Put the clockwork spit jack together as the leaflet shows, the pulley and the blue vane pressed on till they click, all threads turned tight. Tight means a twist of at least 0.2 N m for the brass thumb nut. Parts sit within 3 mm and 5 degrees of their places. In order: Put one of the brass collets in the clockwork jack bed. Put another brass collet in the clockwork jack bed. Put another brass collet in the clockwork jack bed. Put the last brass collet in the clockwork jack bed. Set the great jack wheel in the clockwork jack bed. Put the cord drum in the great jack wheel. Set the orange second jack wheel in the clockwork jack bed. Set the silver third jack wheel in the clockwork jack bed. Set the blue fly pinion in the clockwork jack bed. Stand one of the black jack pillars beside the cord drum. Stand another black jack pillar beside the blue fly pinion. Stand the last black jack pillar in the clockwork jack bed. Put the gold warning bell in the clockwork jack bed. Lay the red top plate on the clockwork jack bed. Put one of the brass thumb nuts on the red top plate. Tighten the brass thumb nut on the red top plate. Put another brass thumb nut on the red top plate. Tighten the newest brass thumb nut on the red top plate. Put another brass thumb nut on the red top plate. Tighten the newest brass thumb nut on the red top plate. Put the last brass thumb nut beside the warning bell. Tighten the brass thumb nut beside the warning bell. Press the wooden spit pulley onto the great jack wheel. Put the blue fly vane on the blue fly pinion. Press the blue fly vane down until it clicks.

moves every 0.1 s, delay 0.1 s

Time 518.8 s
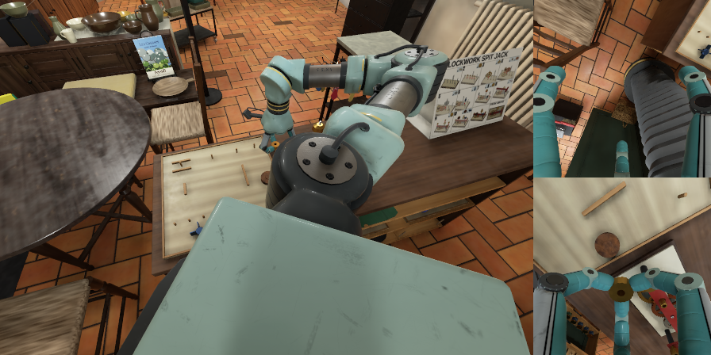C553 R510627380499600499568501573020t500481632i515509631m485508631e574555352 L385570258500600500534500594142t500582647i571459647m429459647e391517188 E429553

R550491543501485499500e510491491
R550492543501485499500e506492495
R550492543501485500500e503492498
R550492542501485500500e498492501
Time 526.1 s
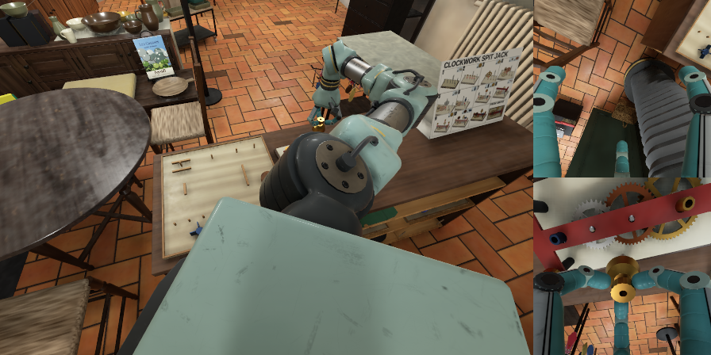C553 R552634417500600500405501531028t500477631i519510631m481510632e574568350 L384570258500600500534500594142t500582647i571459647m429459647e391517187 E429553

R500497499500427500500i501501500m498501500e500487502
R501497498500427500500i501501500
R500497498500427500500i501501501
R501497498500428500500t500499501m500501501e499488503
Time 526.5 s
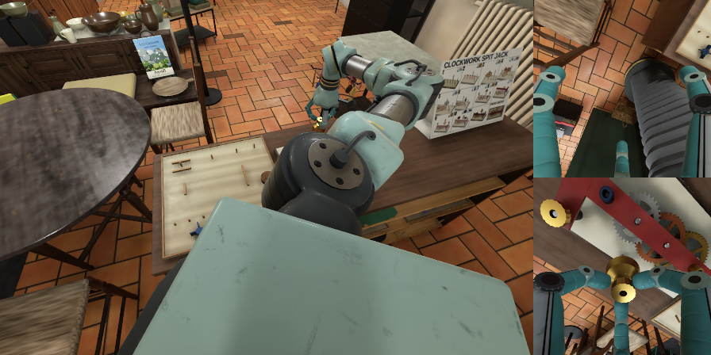C553 R552634417501600500415500447030t500477631i520511631m480511632e574563351 L384570258500600500534500594142t500582647i571459647m429459647e391517187 E429553

R500498499500428501500
R500498499500428501500
R501498499500427500500m500501500e498491502
R501497498501427500500
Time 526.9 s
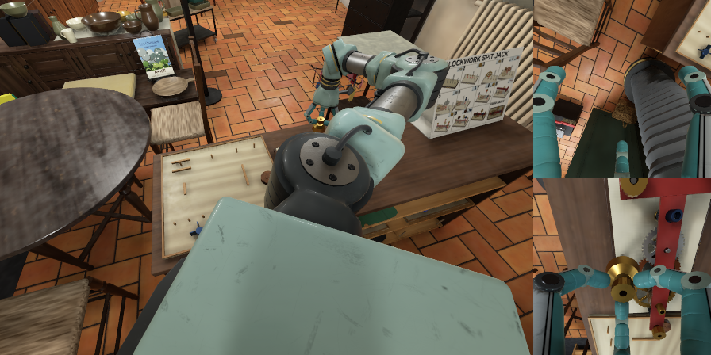C553 R552633417500600500486500401031t500476632i521511632m480512633e574558352 L384569258500600500534500594142t500582647i571459647m429459647e391517187 E429553

R500497498500427500500
R500497498500428500500e497491503
R500498499500427500500
R500498499500427500500e497495503
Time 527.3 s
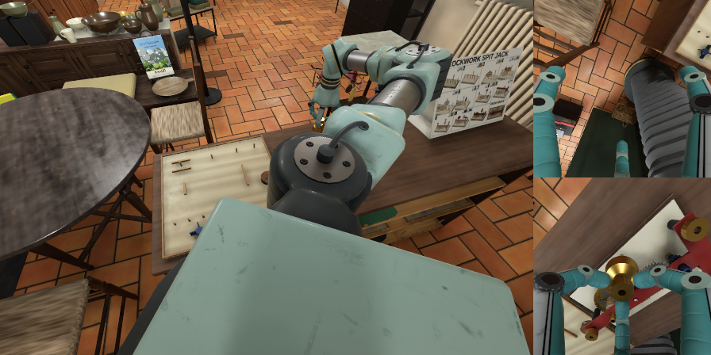C553 R552633417500600500567500425032t500476632i521511632m480512633e574554352 L384569258500600500534500594142t500582647i571459647m429459647e391517187 E429553

R501499499500427500500
R500498498500428500500
R501498498500428500500e497494502
R501498498500427500500
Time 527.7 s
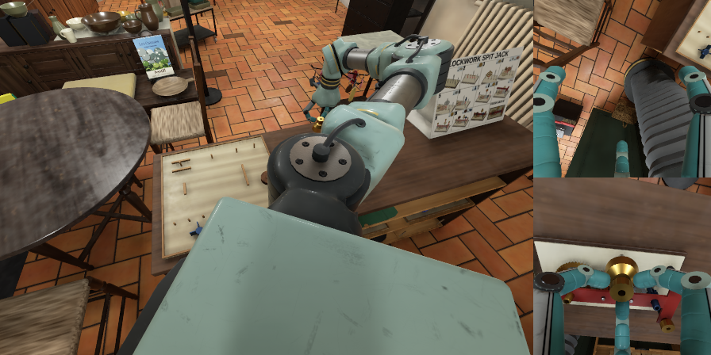C553 R552633417500600500600500503032t500476632i521511632m480512633e573551353 L384569258500600500534500594142t500582647i571459647m429459647e391517187 E429553

R501499499500427500500
R501499499500427500500e496496504
R500498499500428500500
R500498499500445500500
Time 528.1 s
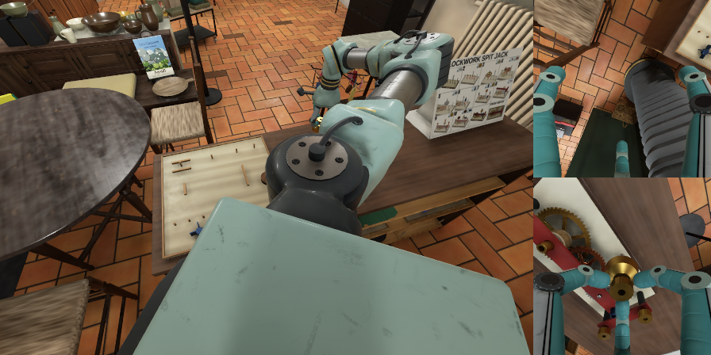C553 R552633417500600500562500579032t500476632i521511632m480512633e572549354 L384570258500600500534500594142t500582647i571459647m429459647e391517187 E429553

R500498498500468500500
hold
hold
hold
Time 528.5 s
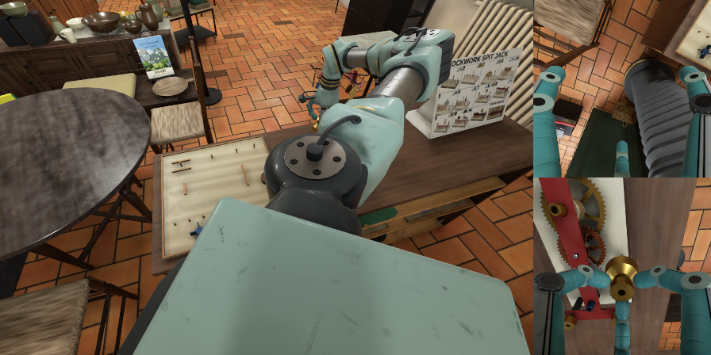C553 R552633417500600500527500596032t500476632i521511632m480512633e572548354 L384569258500600500534500594142t500582647i571459647m429459647e391517187 E429553

R501498499500502500500t500502500i499500500m501499500
R501498499500506500500t500505500i496498500m504497500
R501498499500515500500e500506501
R500499499500527500500t500504500i496498500m504497500
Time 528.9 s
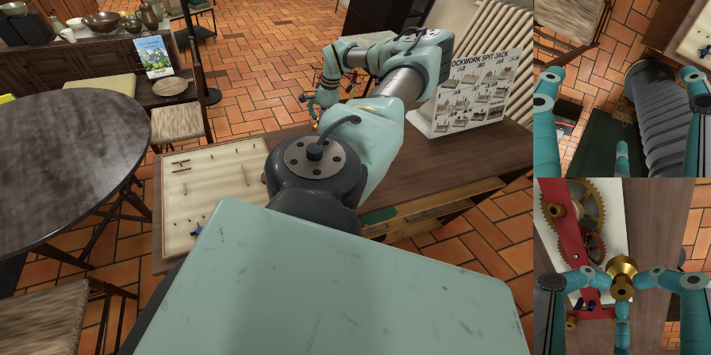C553 R552633417500600500531500595027t500479632i519511632m482511633e572548354 L384569258500600500534500594142t500582647i571459647m429459647e391517187 E429553

R501499499500544500500t500498500i496498500m505497500
R501499499500557500500t500498500i498499501m501500500
R501499499500566500500t500502498i496499498m504498497e500505501
R500499498500569500500t500507497i492497495m508495494
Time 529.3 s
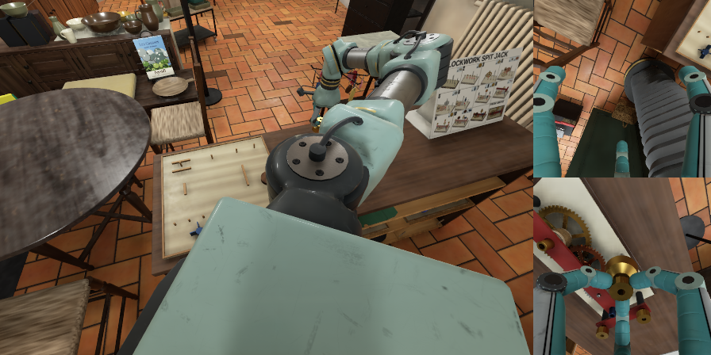C553 R552633417500600500575500566024t500478633i517509633m484510633e572550354 L384570258500600500534500594142t500582647i571459647m429459647e391517187 E429553

R500498498500570500500t500509495i489494492m510493492e501509499 Le500501503
R500497498501570500500t500507496i491495493
R500497499501570500500i492495494
R500497499501570500500e500509500
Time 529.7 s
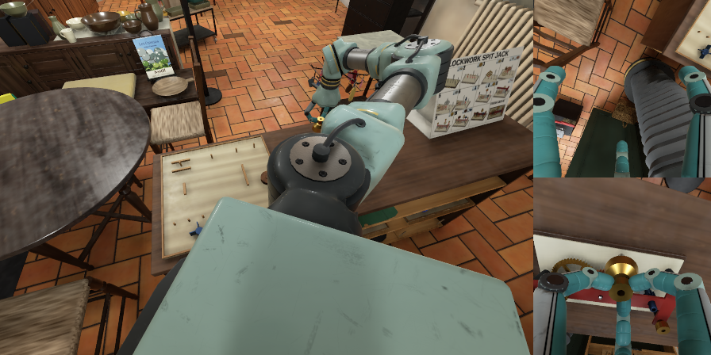C553 R552633417500600500599500489020t500481632i515509632m486510632e573552353 L384569258500600500534500594142t500582647i571459647m429459647e391517187 E429553

R499497499500571500500
R499497499500571501500
R500497499500570500500e499509500
R500497500501570500500
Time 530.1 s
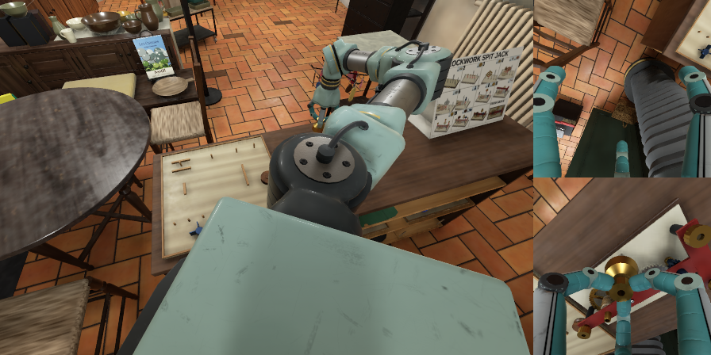C553 R552633417500600500557500418020t500481631i515509632m486511632e574554352 L384569258500600500534500594142t500582647i571459647m429459647e391517187 E429553

R500497500501570500500
R500497500500570500500e499510499
R500497500500570500500
R501497500500571500500e498512501
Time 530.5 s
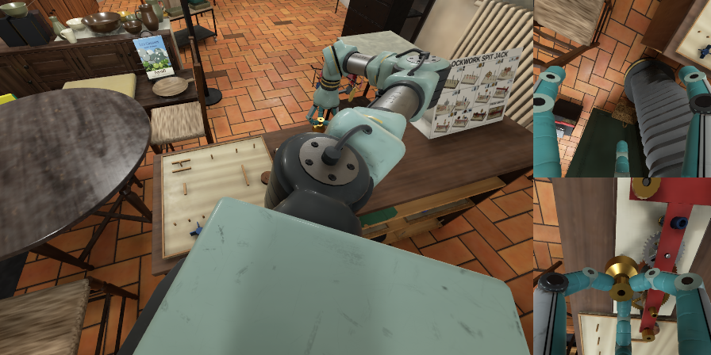C553 R552634417500600500478500403020t500481631i515509632m486511632e574557352 L384570258500600500534500594142t500582647i571459647m429459647e391517187 E429553

R501497500500571500500
R501497500500570500500e498514499
R501497500500570500500
R501497499500570500500
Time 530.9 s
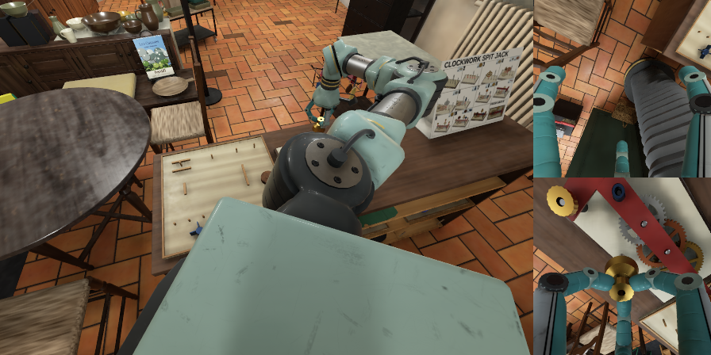C553 R552633417500600500412500452020t500481631i515509632m486511632e575561351 L384569258500600500534500594142t500582647i571459647m429459647e391517187 E429553

R501497499500570500500m508491494e497513500
R501497499500570500500
R501497499500571500500
R502497499500571500500e495515501
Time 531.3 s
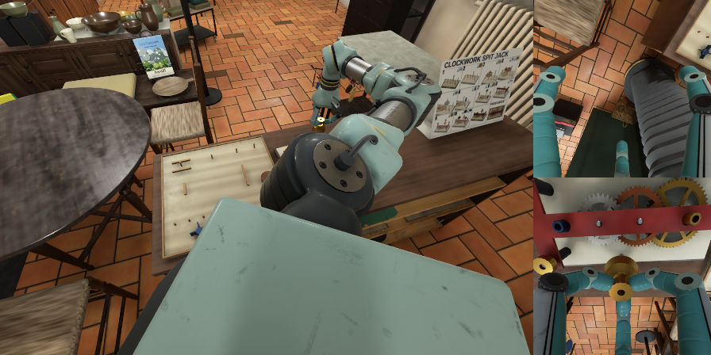C553 R551634417500600500406500533020t500481631i515509632m486510632e574566350 L384569258500600500534500594142t500582647i571459647m429459647e391517187 E429553

R502497498500570500500
R501498498500570500500
R501498498500570500500e494516500
R501497498500567500500
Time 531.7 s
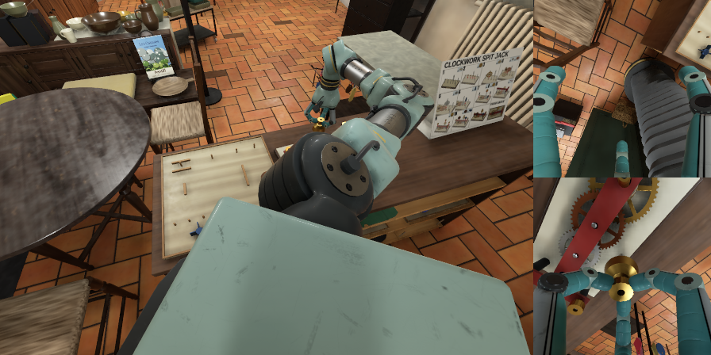C553 R552634417500600500462500593020t500481631i515509632m486510632e573571349 L384570257500600500534500594142t500582647i571459647m429459647e391517187 E429553

R501497498500547500500
R501497498500524500500
hold
hold
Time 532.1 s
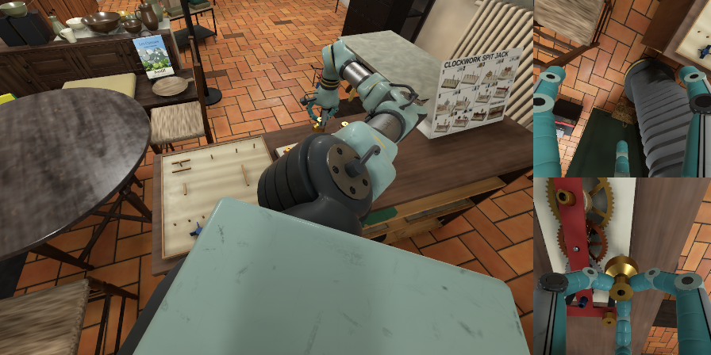C553 R552634417500600500513500599020t500481631i515509632m486510632e572575349 L384569257500600500534500594142t500582647i571459647m429459647e391517187 E429553

hold
R500497498501498500500t500505497i494496496m506494495
R500497498501492500500t500502499i498499499m502498499
R500497498500472500500t500499500i501500500m499500500e499496502
R501497498500450500500t500498500i502501500m498501500
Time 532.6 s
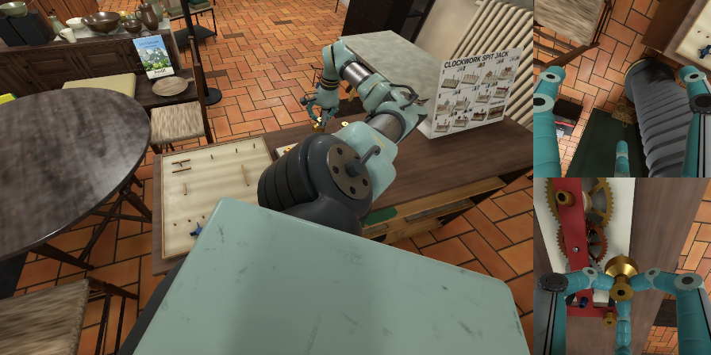C553 R552634417500600500512500599020t500481632i515509632m486510632e572575349 L384569257500600500534500594142t500582647i571459647m429459647e391517187 E429553

R500498498500435500500t500496500i503501500m498501500
R501499498500429500500m498502499e502485504
R500499499500427500500
R500498499500427500500
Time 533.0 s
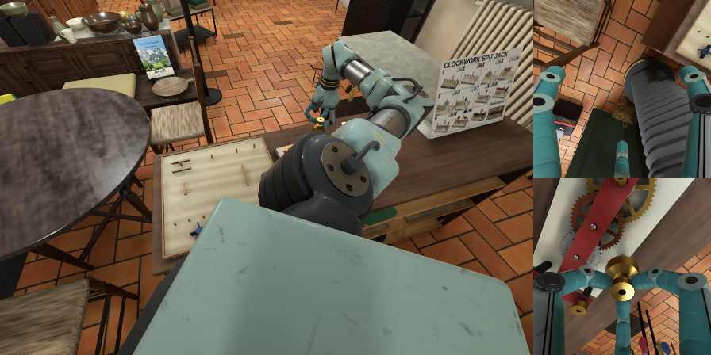C553 R552634417500600500447500585027t500477632i518511632m483512633e573571350 L384570258500600500534500594142t500582647i571459647m429459647e391517187 E429553

R500498499500427500500i501501500m498501500e500483505
R501498499500428500500m498500501
R501498499500428500500t500500501i502501500m498499501e499488504
R501498499500428500500m498499500
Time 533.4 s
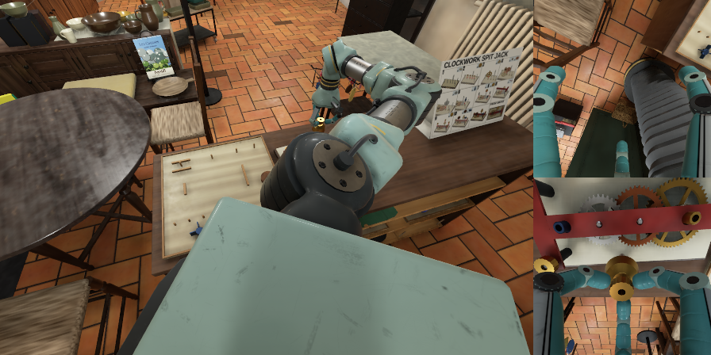C553 R552633417500600500401500514030t500476632i519511632m481513632e574565350 L384569258500600500534500594142t500582647i571459647m429459647e391517187 E429553

R500498499500427500500
R500498498500427500500m499500500e498488504
R500498498500427500500
R501499498500427500500e498491503
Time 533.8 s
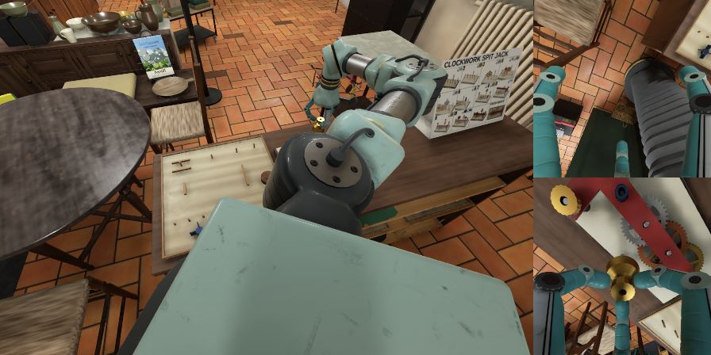C553 R552633417500600500426500433032t500476633i521512632m480512632e574560351 L384569258500600500534500594142t500582647i571459647m429459647e391517187 E429553

R501499499500427500500
R501498499500428500500e497491503
R501498499500428500500
R500498499500428500500e497494503
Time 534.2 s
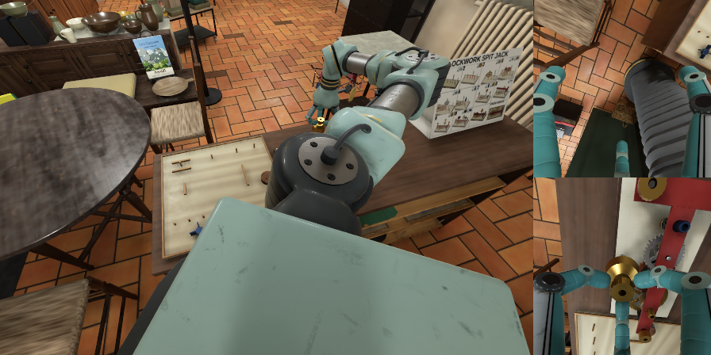C553 R552633417500600500504500400032t500476633i521512632m479512632e574556352 L384569258500600500534500594142t500582647i571459647m429459647e391517187 E429553

R501499499500427500500
R500498499500427500500
R500497499500427500500e497493502
R500498498500427500500
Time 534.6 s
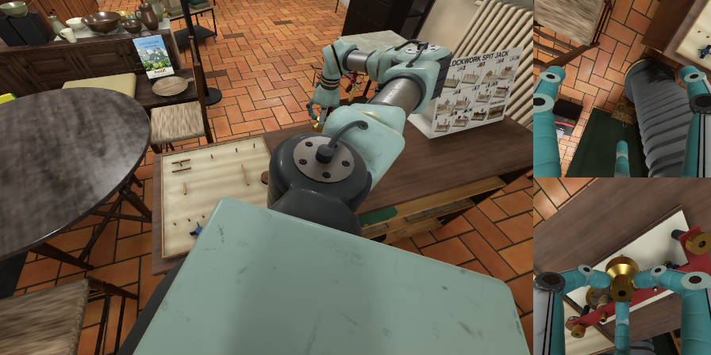C553 R552633417500600500579500438032t500476633i521512632m479512632e573553353 L384569258500600500534500594142t500582647i571459647m429459647e391517187 E429553

R501498498500427501500
R501499498500427500500e497494502
R501498499500428500500
R500498499500428500500e497497503
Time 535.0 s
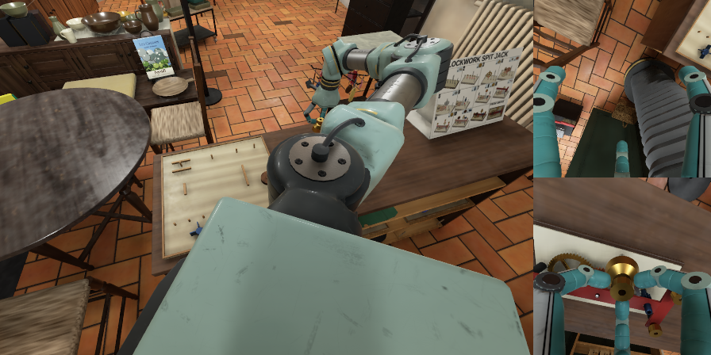C553 R552634417500600500598500521032t500476633i521512632m479512632e573551353 L384570258500600500534500594142t500582647i571459647m429459647e391517187 E429553

R501498499500428500500
R500499499500431500500
R501498499500451500500
Re498501502
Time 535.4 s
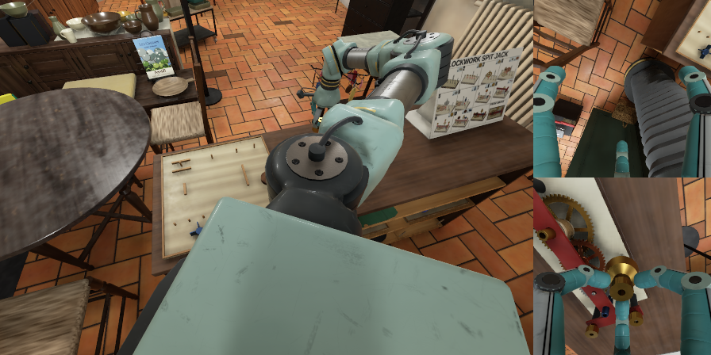C553 R552633417500600500548500588032t500476633i521512632m479512632e572549354 L384570258500600500534500594142t500582647i571459647m429459647e391517187 E429553

R501498499500492500500
hold
hold
R500499498500502500500t500504500i497498500m503498500
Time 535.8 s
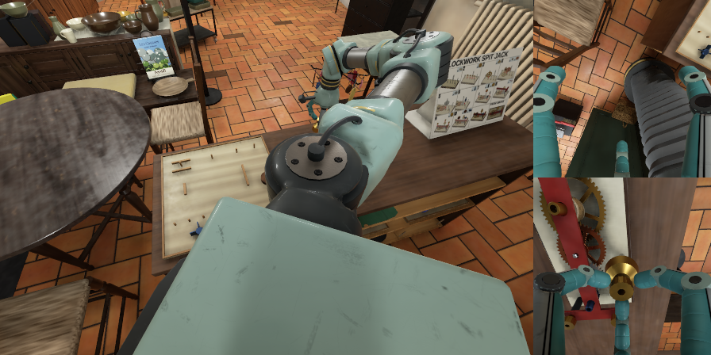C553 R552633417500600500527500596032t500476633i521512632m479512632e572549354 L384569258500600500534500594142t500582647i571459647m429459647e391517187 E429553

R500498498500506500500t500505500i496498500m504497500
R500498498500515500500t500505500i496498500
R500498499500527500500t500499500i496498500m504498500
R500499499500543500500i496498500m504498500e500504501
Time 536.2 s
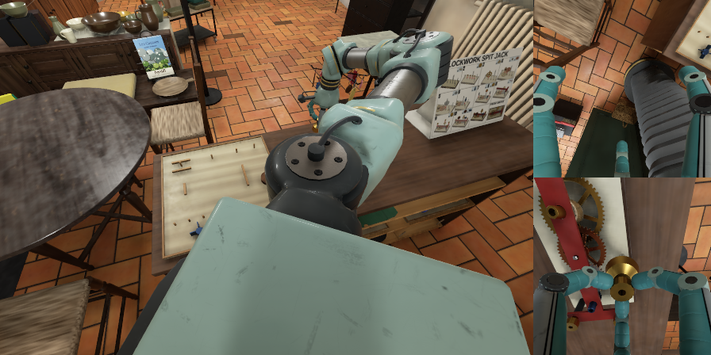C553 R552633417500600500534500594024t500480633i518510632m482510633e572549354 L384570258500600500534500594142t500582647i571459647m429459647e391517187 E429553

R501499499500557500500t500501499i498499499m502499499
R501499499500566501500t500505497i495497496m505496496e500508499
R501499498500569500500t500508496i491495493m509494493
R500498498501570500500t500508496i489495493m510493493e501508499
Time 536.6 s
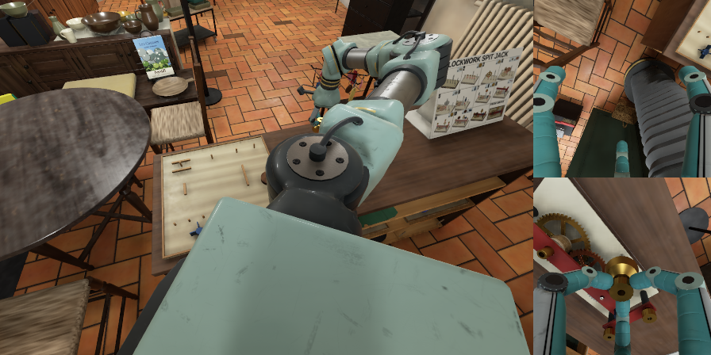C553 R552634417500600499581500558022t500480632i517509632m484510633e572550354 L384570258500600500534500594142t500582647i571459647m429459647e391517187 E429553

R500498498501570500500i490496494
R500498498501570500500t500506497
R500497498500570500500e499508501
R500497499500570500500
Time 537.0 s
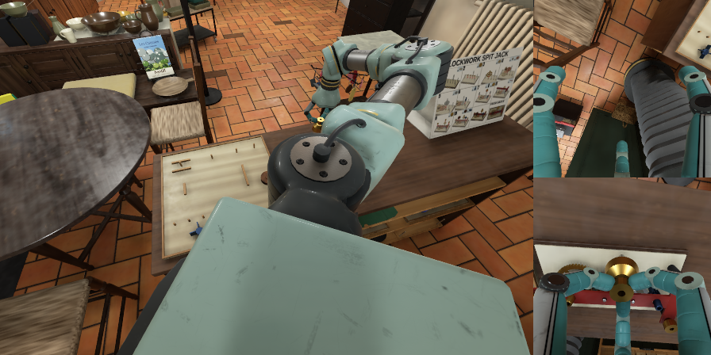C553 R552634417500600500598500478020t500482632i516508631m485510632e573552353 L384569258500600500534500594142t500582647i571459647m429459647e391517187 E429553

R500498499500571500500
R500498499500571500500e499509500
R500498499500570500500
R500498499500570500500e500512498
